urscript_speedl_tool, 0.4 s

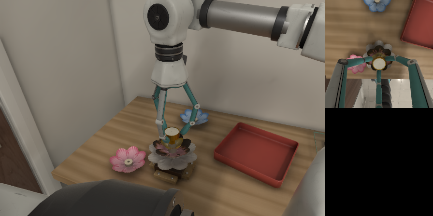R 8 363 471, 0 100 0, 58 0 -81, 46, tips 0 -29 199, 26 15 200, -26 15 199. Camera 487, -2 52 85, 100 4 0

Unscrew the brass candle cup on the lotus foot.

speedl(in_tool([0.001, 0.002, 0.000, 0.00, -0.01, 2.07]), a=5)
rq_move(188)
set_thumb([0.000, 0.000, 0.000])
set_index([0.000, 0.000, 0.000])
set_middle([0.000, 0.000, 0.000])
